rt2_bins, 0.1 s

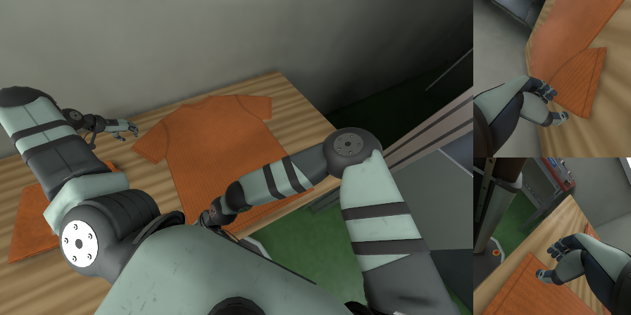R 108 157 66, -1 0 -100, -75 66 1, 37, tips 13 14 104, 18 64 106, 3 64 105, -10 65 102. L 327 634 74, 9 13 -99, -83 55 0, 37, tips 13 -15 105, 18 -64 105, 4 -64 105, -10 -65 102. Base. Head 25 60. Camera 113 32 676, 45 21 -87, 42 -91 0

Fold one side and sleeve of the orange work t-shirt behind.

0 127 128 124 128 128 128 167 128 129 128 128 126 128 128 127 128 128 128 128 128 128 123 127 129 128 169 128 127 128 128 129 128 128 129 128 128 128 128 128 128 128 128 128
